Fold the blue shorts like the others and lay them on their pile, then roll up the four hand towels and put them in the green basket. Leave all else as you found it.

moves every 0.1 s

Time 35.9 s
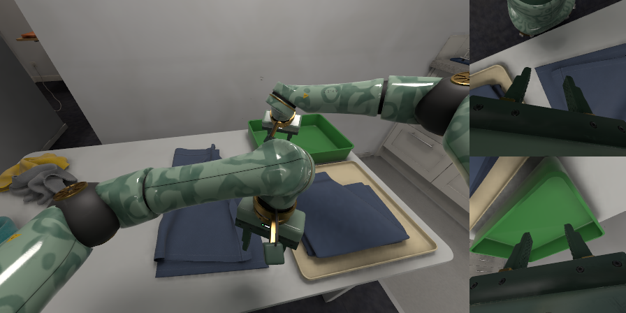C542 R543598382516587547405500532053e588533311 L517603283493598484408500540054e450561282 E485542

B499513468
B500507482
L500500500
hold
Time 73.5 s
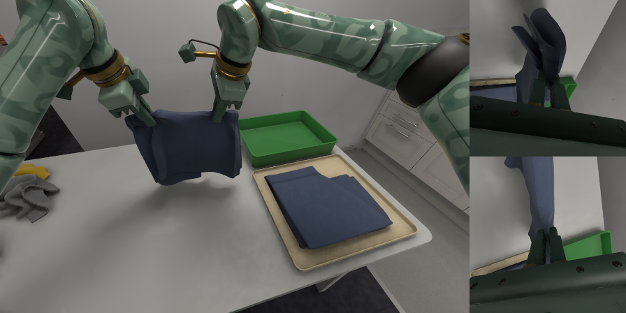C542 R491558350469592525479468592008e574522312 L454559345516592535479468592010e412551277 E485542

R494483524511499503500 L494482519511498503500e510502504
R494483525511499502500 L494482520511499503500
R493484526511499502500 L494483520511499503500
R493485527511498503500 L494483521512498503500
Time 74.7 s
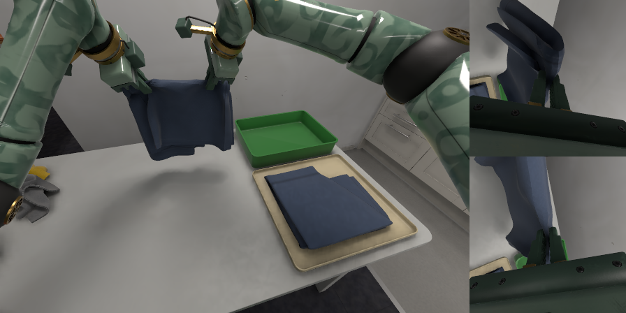C542 R485547371461579548479441578008e569521313 L449547362509578561479441578009e418550279 E485542

hold
hold
hold
hold
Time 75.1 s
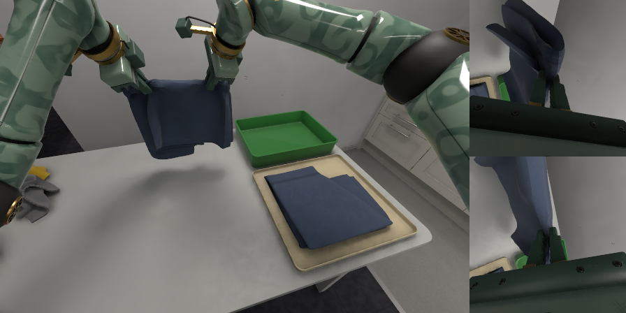C542 R485547371461579548479441578008e569521313 L449547362509578561479441578009e418550279 E485542

hold
hold
hold
hold
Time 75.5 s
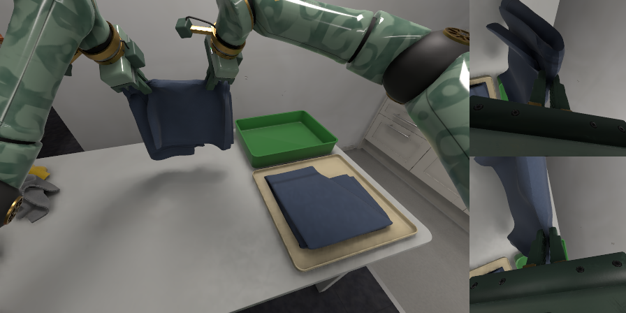C542 R485547371461579548479441578008e569521313 L449547362509578561479441578009e418550279 E485542

hold
hold
hold
hold
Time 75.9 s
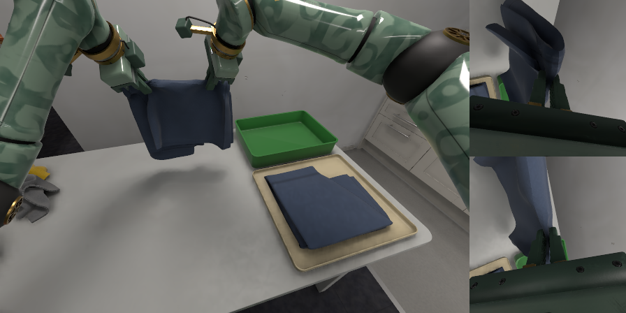C542 R485547371461579548479441578008e569521313 L449547362509578561479441578009e418550279 E485542

hold
hold
hold
hold
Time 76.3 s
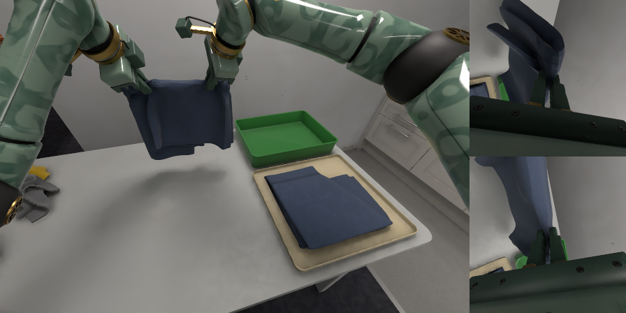C542 R485547371461579548479441578008e569521313 L449547362509578561479441578009e418550279 E485542

hold
hold
hold
hold
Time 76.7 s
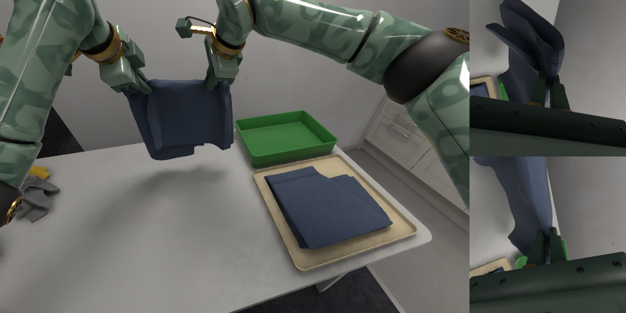C542 R485547371461579548479441578008e569521313 L449547362509578561479441578009e418550279 E485542

hold
hold
hold
hold
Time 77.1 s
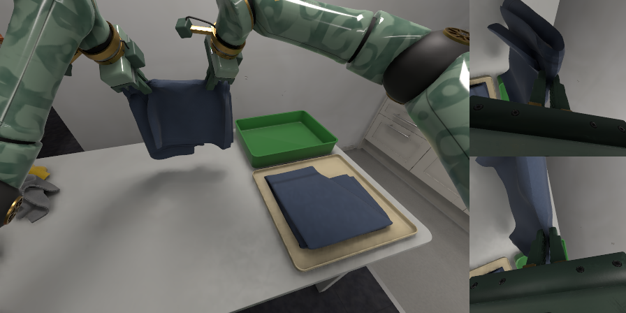C542 R485547371461579548479441578008e569521313 L449547362509578561479441578009e418550279 E485542

hold
hold
hold
hold
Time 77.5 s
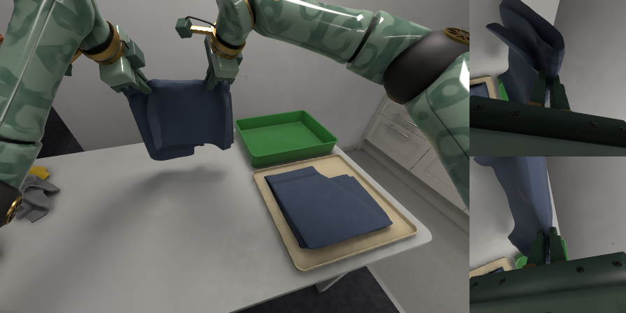C542 R485547371461579548479441578008e569521313 L449547362509578561479441578009e418550279 E485542

hold
hold
hold
hold
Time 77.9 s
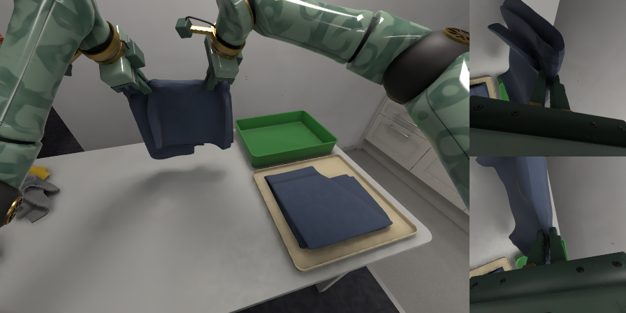C542 R485547371461579548479441578008e569521313 L449547362509578561479441578009e418550279 E485542

hold
hold
hold
hold
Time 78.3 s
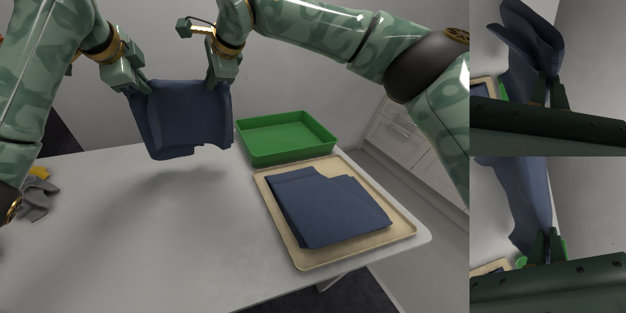C542 R485547371461579548479441578008e569521313 L449547362509578561479441578009e418550279 E485542

hold
hold
hold
hold
B500497500
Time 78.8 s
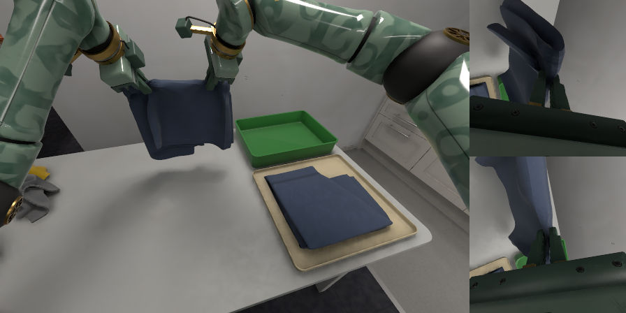C542 R485547371461579548479441578008e569521313 L449547362509578561479441578009e418550279 E485542

B500491500
B499482500
B498473500
R503499499500500500500 B498466501
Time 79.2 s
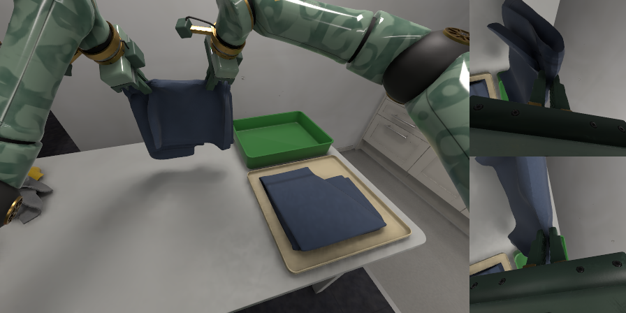C542 R485547371462579548479442578008e569521313 L449547362509578561479441578009e419550279 E485542

B498459501
B498452501
R502499500 B498446501
L502498499 B497442501
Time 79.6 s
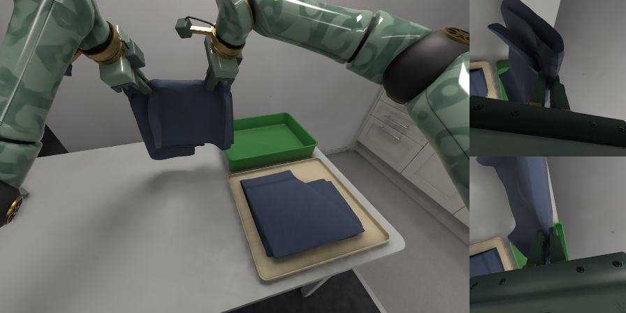C542 R485547371462579548479442579008e569521313 L449547362509578561479441578009e418550279 E485542

B497439501
B497437501
B497437501
B497438501
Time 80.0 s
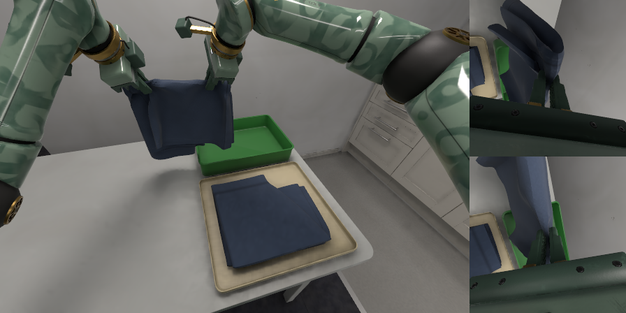C542 R485547371461579548479442579008e569521312 L449547362509578561479441578009e418550279 E485542

B497439501
B497442501
B498447501
B498453501
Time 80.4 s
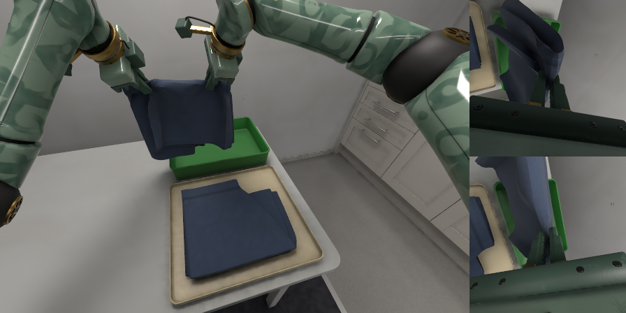C542 R485547371461579548479442579008e568521313 L449547362509578561479441578009e418550279 E485542

B498459501
B498466500
B499474500
B499483500
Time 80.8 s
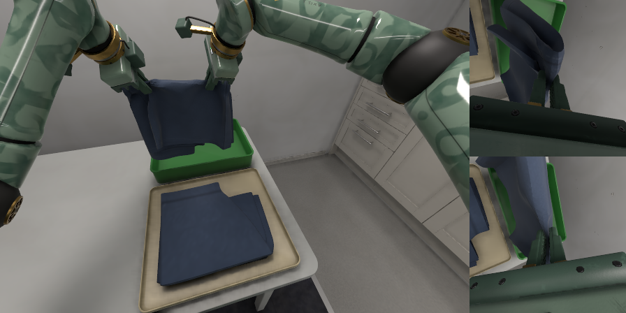C542 R485547371461579548479442579008e568521313 L449547362509578561479441578009e418550279 E485542

B499492500
hold
hold
hold
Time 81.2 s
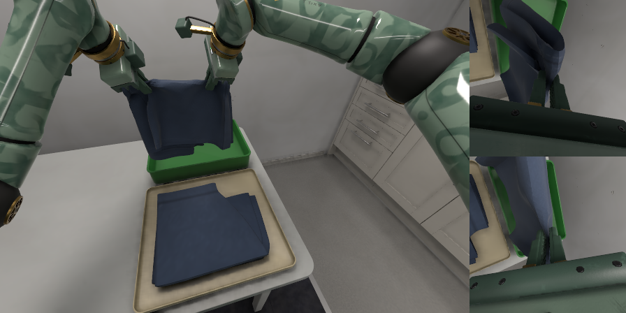C542 R485547371461579548479442579008e569521313 L449547362509578561479441578009e418550279 E485542

hold
hold
hold
R500499499 L500499499
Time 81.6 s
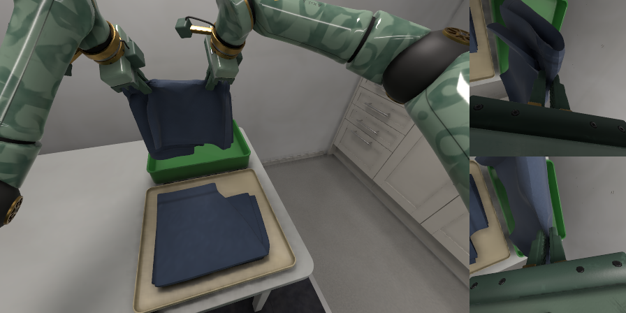C542 R485547371461579548479442579008e569521313 L449547362509578561479441578009e418550279 E485542

hold
hold
hold
hold
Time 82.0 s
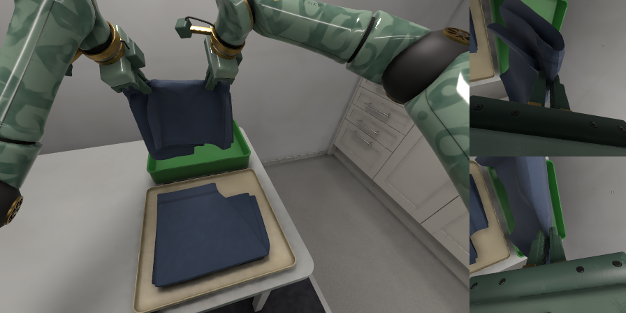C542 R485547371462579548479442579008e569521313 L449547362509578561479441578009e418550279 E485542

hold
hold
hold
hold
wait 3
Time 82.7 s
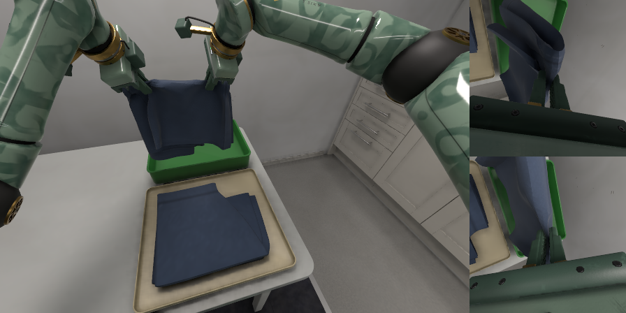C542 R485547371462579548479442579008e569521313 L449547362509578561479441578009e418550279 E485542

R501503502 L500502502
R501507505 L500507505
R501512507 L500512507500501500500
R501514507 L500514507
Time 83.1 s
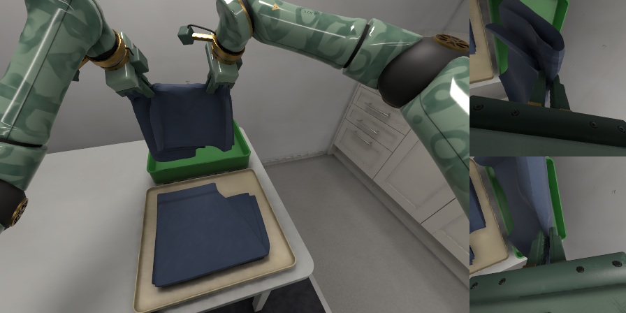C542 R485551374462579548479442579008e568522313 L449551365509579561479442579009e419551279 E485542

R501515505501501500500 L500514505
R501514502 L501514503
R502513498 L501512499
R502511495 L502512494500501500500
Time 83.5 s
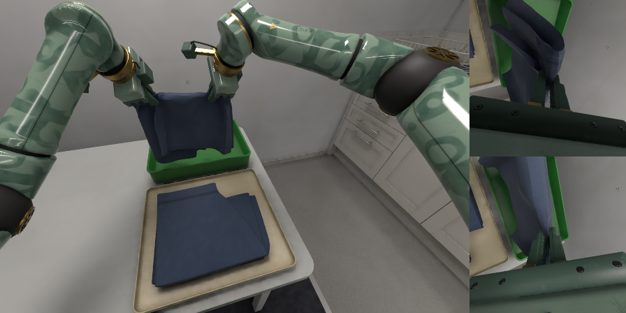C542 R486557375462578549480441578008e569526314 L450557366510579561480442579009e419555279 E485542

R503510490500500499500 L503511490
R504510486499500499500 L504510486
R506510483 L505509483499500500500
R506510482 L505509482
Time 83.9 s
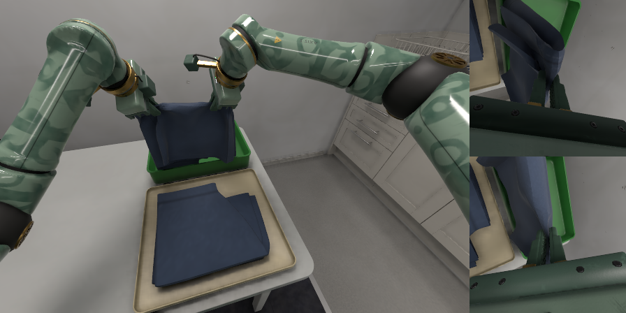C542 R488562369462579548480442579008e573528314 L451562360510579560480442579009e417561276 E485542

R506510483499500500500 L505509483
R505510483 L505510484499500500500
R504510484 L504511485
R504511486499500499500 L504511485499500499500
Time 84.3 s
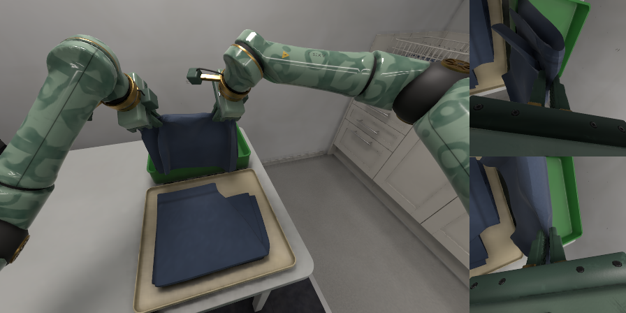C542 R489567362462579548479443579008e578530313 L453567353510580560480443580009e414566274 E485542

R504511486498500499500 L504511485498500499500
R504511486 L503511486
R504511486499500500500 L504511486499500500500
R504511486498500500500 L504511486499500500500
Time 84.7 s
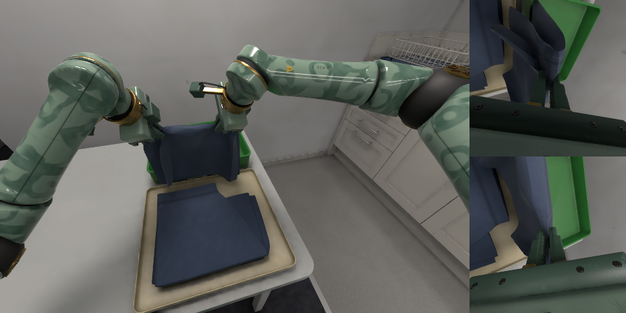C542 R491572357463581546479445581008e581532313 L455572347510581558479445581009e412570271 E485542

R503511486 L503510486498500500500
R503511485499500499500 L503511486
R504511485499500499500 L504511486
R504510485 L504511485499500499500e498511493
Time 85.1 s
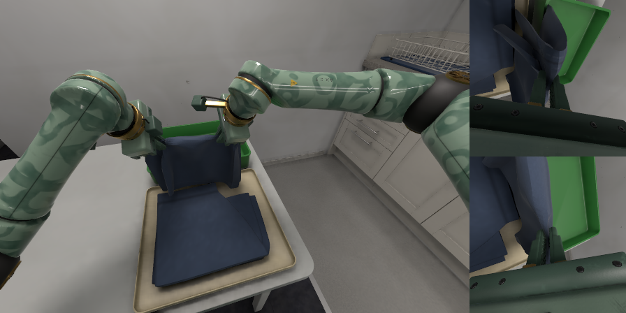C542 R492577351464582544479446582008e583534312 L456577342510582557479446582009e410573268 E485542

R504510485498500500500 L504510485498500499500
R504510485 L504510485497500499500
R504510485498500499500 L504510485
R504510485498500499500 L504510485498500500500
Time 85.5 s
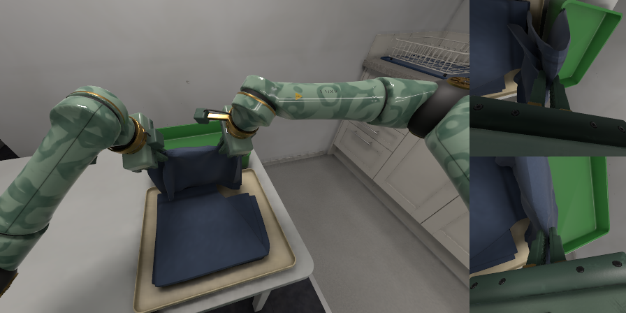C542 R494582345464583542479449583008e585535312 L458582335511583554479449583009e408577265 E485542

R504510485497500499500 L503510485497500500500
R504510485 L504510485497500499500
R504510484498500499500 L504510485498500499500
R504509484498500499500 L504509484498500499500
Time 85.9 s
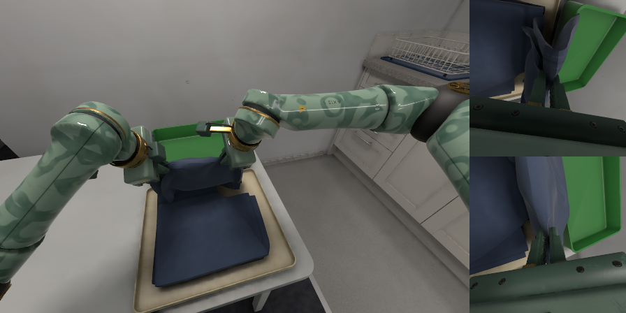C542 R495587338465585539478452585008e587537312 L459587329512585552478452585009e406579262 E485542

R505509484498500499500 L504509484498500499500
R505509484497500499500 L505509484497501500500
R504509484 L504509484e499506494
R504508485498500500500 L504508485498500499500
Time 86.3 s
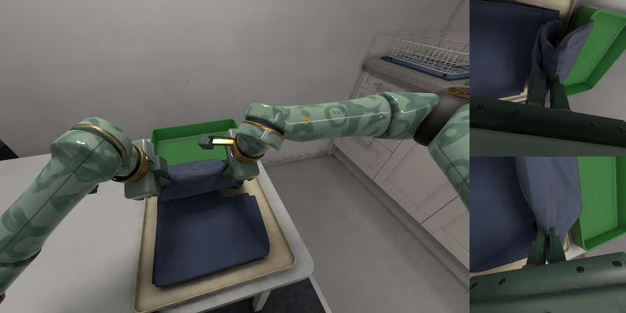C542 R497591332466586537478455586008e588539311 L461591323513586549478454586009e405582260 E485542

R503506487498500500500 L503507488498500499500
R502504491 L502505491498500500500
R501502495
L501499498
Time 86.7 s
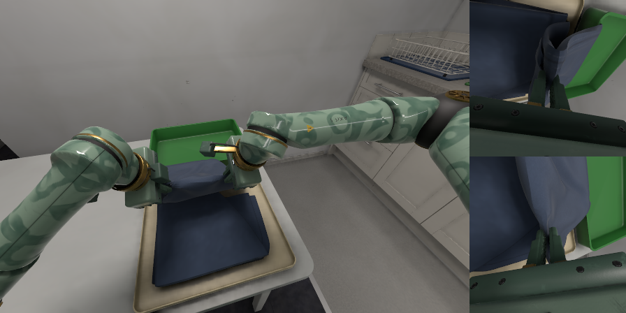C542 R498593329466587535478456587008e589540311 L462593320513587547478456587009e404583258 E485542

hold
L500499499
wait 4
R501500499
R501501497 L501500497
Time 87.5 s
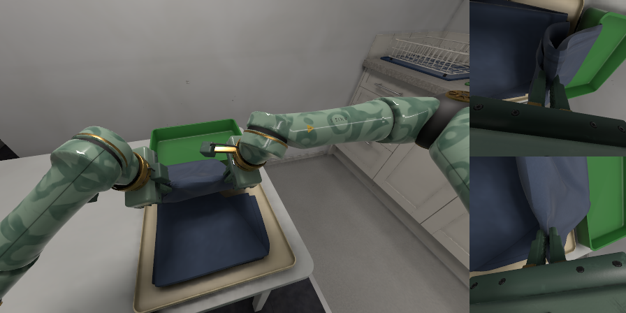C542 R498593329466587535478456587008e589540311 L462593320513587547478456587009e404583258 E485542

R501502495499500499500 L502502495499500499500
R502502494 L501503494
R502502495 L501503494
R502503495499500500500 L502503495499500500500
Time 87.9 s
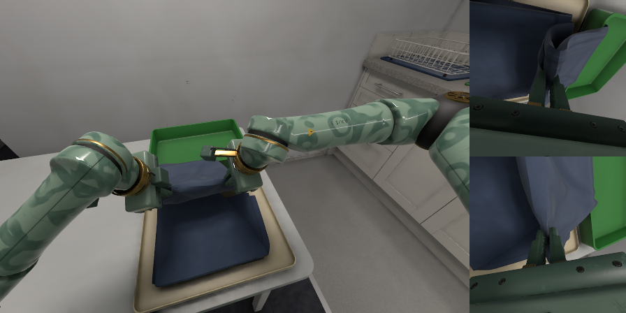C542 R499594327466588534477457587008e589541311 L463594318514588546478457588009e404584257 E485542

R502503495 L502503495
R501503495 L501503495499500500500
R501503494499500500500 L501503494
R501503494 L501503494499500500500
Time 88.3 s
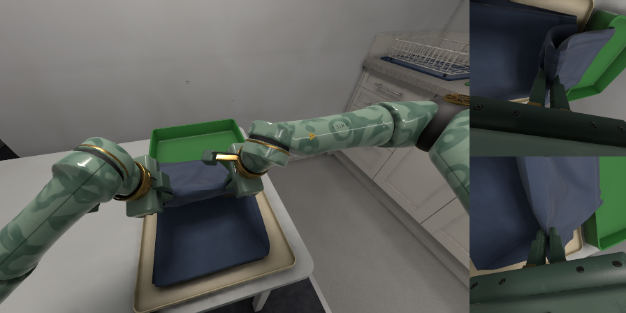C542 R499596325466588533478458588008e589541311 L463596316514588545478458588009e403584256 E485542

R502503495 L501502494
R502503495499500499500 L502502495499500500500
R502502494 L502503495
R501502495 L501503495499500499500
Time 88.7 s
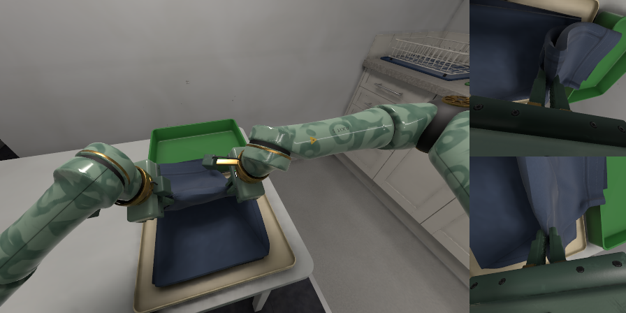C542 R500597323467589532477459588008e589542311 L464598314514589544478459588009e403585256 E485542

R501503495499500500500 L501503494
R501503494 L501503494499500500500
R502503495 L501503495499500500500
R502503495 L502502495
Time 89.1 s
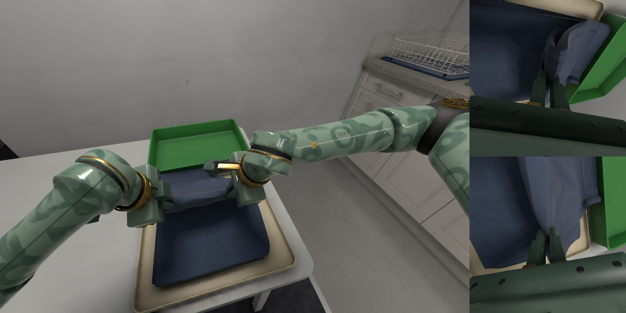C542 R500599321467589532477460589008e590543311 L464599312514589543477460589009e402586255 E485542

R502503495499500500500 L502503495499500500500
R502503494 L501503495499500500500
R501503494499500499500 L501503494
R501503494499500499500 L501503494499500500500
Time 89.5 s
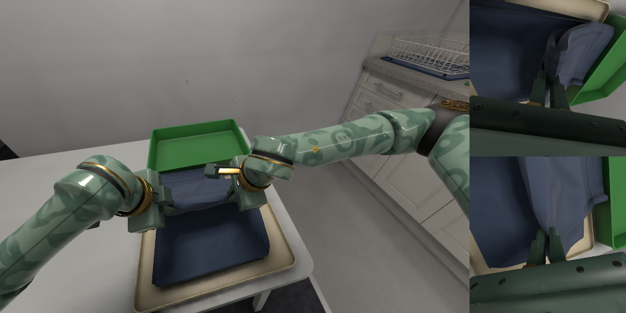C542 R501601319468590530477461589008e590544310 L465601310514589543477461589009e402586254 E485542

R501502495 L501503495
R502503495499500500500 L502503495499500499500
R502503495 L502503495499500499500e502505497
R501503495 L501502494
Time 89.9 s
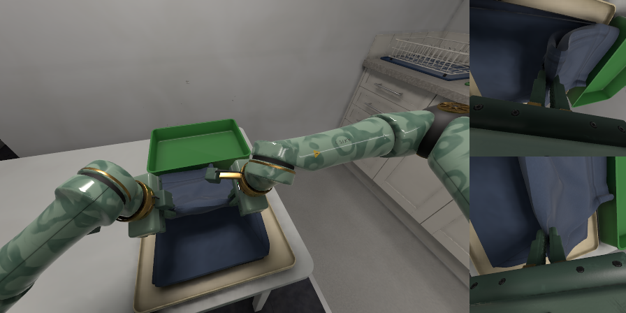C542 R501602317468590529477462590008e590545310 L465602308515590541477463590009e402588252 E485542

R501502495499500500500 L501502494499500500500
R501502494 L501503495
R502503495 L502503495499500500500
R502503495499500499500 L502503495
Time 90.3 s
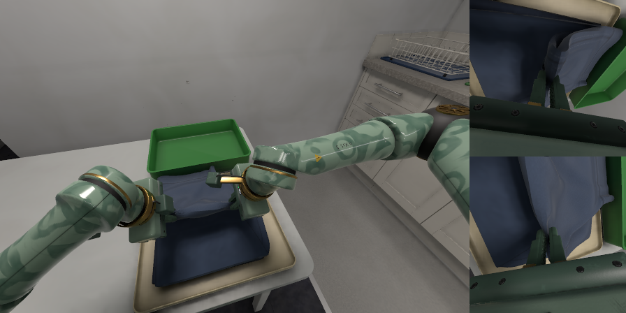C542 R502604315468590528477463590008e590546310 L466604306515590541477463590009e402588252 E485542

R501503495 L501503495499500500500
R501503494 L501503494499500499500
R502503494499500500500 L501503494499500499500
R502503495 L502503495499500500500
